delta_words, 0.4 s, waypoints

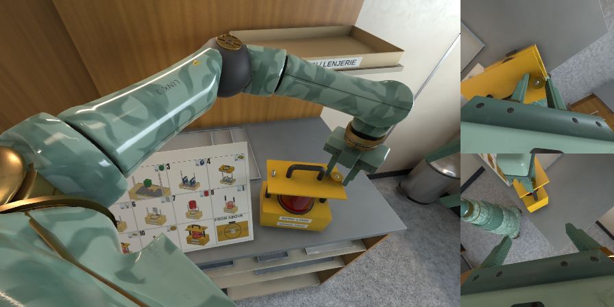R 427 331 254, -47 87 18, 36 0 93, 110. L 272 411 319, 0 100 0, 74 0 -67, 34. Base. Head 39 46. Camera 620, 0 72 69, 100 0 0

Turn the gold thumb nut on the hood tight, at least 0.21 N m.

R left 1 L ccw 52 B500500500 E499500
